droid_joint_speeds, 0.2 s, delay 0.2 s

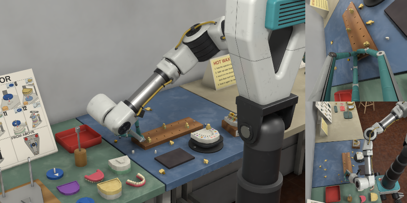R joints 63 -15 -123 62 55 -100 -24, 542 36 30, 35 -66 -67, -31 59 -75, 2, tips 0 -1 197, 11 3 198, -10 2 198. Torso joints 516. Base. Camera -753 878 869, 74 -52 -42, -58 -82 -1

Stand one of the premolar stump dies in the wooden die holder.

[0.04, 0.02, 0.03, 0.07, 0.01, -0.04, 0.01, 1.00, 0.000, 0.000, 0.000, 0.000, -0.012, 0.000, -0.008, 0.003, 0.003, 0.000, 0.000, 0.000, 0.00]
